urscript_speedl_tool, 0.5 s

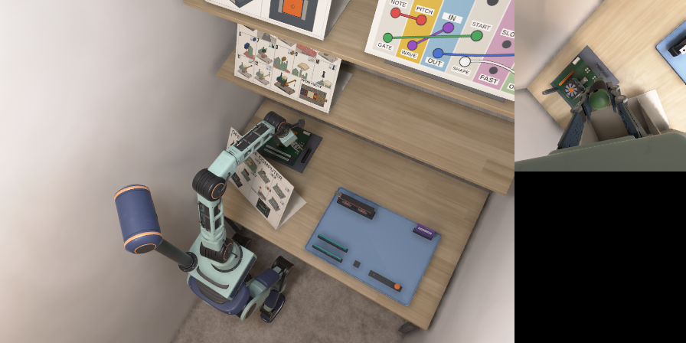R -147 1574 862, 15 97 20, 52 9 -85, 31. Base. Camera 1800, -18 89 42, 98 19 0

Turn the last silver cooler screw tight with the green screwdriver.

speedl(in_tool([0.001, -0.041, 0.009, 0.00, -0.03, -1.79]), a=5)
rq_move(210)
set_base([0.000, 0.000, 0.000])
